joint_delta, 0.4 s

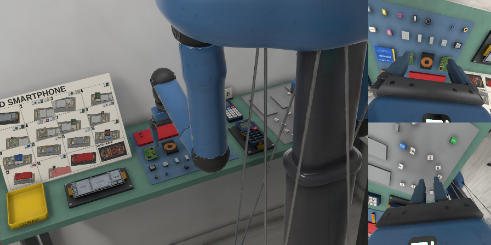R joints 7 -16 123 1 -107 -131, 329 -243 65, 0 1 -100, -82 -57 0, 23. L joints 5 -8 119 0 -111 -5, 373 239 82, 0 0 -100, 0 100 0, 94. Torso joints 731. Base. Camera -842 539 1006, 79 -23 -57, -34 -94 -9

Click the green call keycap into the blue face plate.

R705515454490533609500 B500500500
